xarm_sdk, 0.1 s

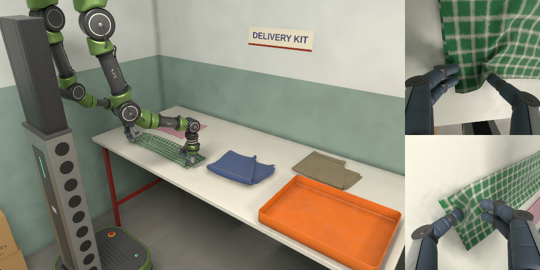R 460 -282 845, 13 54 -83, 18 81 56, 27, tips 0 -22 145, 12 21 146, -12 21 146. L 447 183 829, 9 -19 -98, 4 -98 19, 45, tips 0 31 145, 12 -30 146, -12 -30 146. Base. Camera -575 -1377 1704, 66 62 -43, 67 -74 -2
right.set_servo_cartesian([460.0, -282.2, 844.7, 146.0, 0.1, 167.2])
right.set_gripper_position(179)
right.move_thumb(0.0, -22.3, 145.1)
right.move_index(11.5, 21.4, 146.1)
right.move_middle(-11.5, 21.3, 146.1)
left.set_servo_cartesian([446.9, 182.8, 829.4, 169.0, -4.7, 3.4])
left.set_gripper_position(300)
left.move_thumb(0.0, 31.5, 145.1)
left.move_index(11.5, -30.0, 146.5)
left.move_middle(-11.5, -30.3, 146.4)
base.move(0.0, 0.0, 0.0)

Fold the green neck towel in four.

right.set_servo_cartesian([457.4, -292.1, 844.5, 146.0, 0.1, 167.2])
right.move_thumb(0.0, -22.2, 145.2)
right.move_index(11.5, 22.3, 146.2)
right.move_middle(-11.5, 21.1, 146.1)
left.set_servo_cartesian([446.7, 183.8, 835.9, 169.0, -4.7, 3.4])
left.set_gripper_position(298)
left.move_thumb(0.0, 32.0, 145.1)
left.move_index(11.5, -29.9, 146.6)
left.move_middle(-11.5, -30.7, 146.1)
